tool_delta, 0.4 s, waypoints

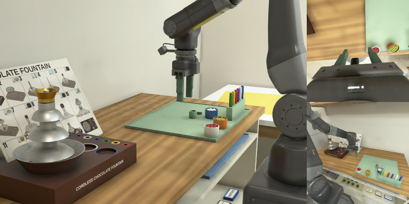R 104 294 1308, 0 100 0, 47 0 89, 63. Base. Camera 1296, 0 23 97, 100 0 0

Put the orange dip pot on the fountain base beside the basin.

R456639550499500500500 B500500500
